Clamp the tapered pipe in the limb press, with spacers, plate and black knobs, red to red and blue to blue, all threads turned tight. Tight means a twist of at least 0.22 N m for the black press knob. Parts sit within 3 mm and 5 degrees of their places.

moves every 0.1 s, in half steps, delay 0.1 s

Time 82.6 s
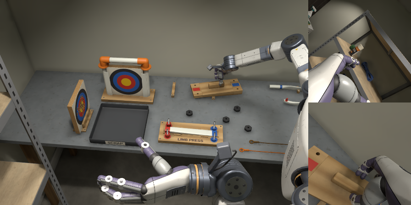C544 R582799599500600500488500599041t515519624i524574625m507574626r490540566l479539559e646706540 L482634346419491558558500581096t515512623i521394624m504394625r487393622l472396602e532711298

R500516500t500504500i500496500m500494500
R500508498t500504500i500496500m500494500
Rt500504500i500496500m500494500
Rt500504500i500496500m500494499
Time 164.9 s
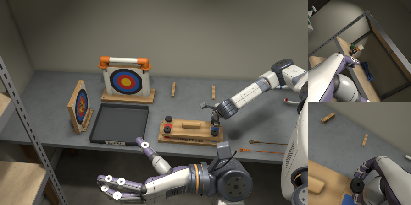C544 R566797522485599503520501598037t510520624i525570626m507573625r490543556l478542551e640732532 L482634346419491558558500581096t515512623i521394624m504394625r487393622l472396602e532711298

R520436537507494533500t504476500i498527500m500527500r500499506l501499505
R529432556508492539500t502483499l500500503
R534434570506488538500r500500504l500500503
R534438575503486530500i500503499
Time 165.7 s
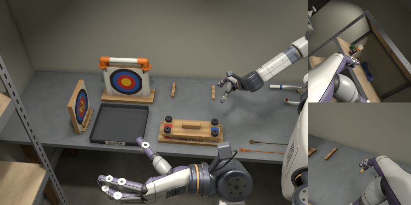C544 R575770547450587503506500600096t515487623i524606624m507606625r490540565l478539558e668688535 L482634346419491558558500581096t515512623i521394624m504394625r487393622l472396602e532711298

R518480552498492490500l500500501e516470487
R511496533499496492500
R505502515501498496500
hold
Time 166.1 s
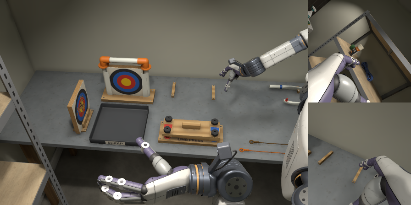C544 R580765558456590499500501600096t515488623i524606624m507606625r490540566l479539560e672679532 L482634346419491558558500581096t515512623i521394624m504394625r487393622l472396602e532711298

hold
hold
hold
hold
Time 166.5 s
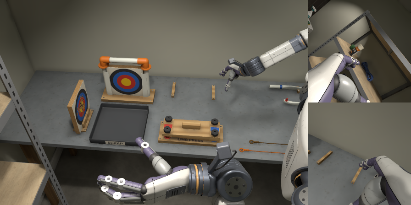C544 R580766559457590500499500600096t515488623i524606624m507606625r490540566l479539560e672680532 L482634346419491558558500581096t515512623i521394624m504394625r487393622l472396602e532711298

hold
hold
hold
hold
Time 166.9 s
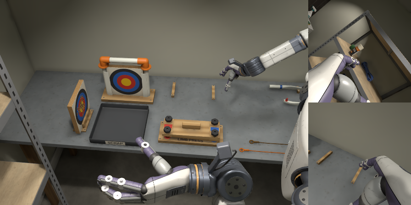C544 R580766559457590500499500600096t515488623i524606624m507606625r490540566l479539560e672680532 L482634347419491558558500581096t515512623i521394624m504394625r487393622l472396602e532711298

hold
hold
hold
hold
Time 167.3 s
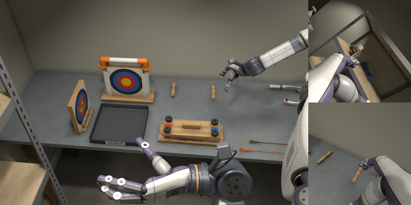C544 R580766559457590500499500600096t515488623i524606624m507606625r490540566l479539560e672680532 L482634346419491558558500581096t515512623i521394624m504394625r487393622l472396602e532711298

done
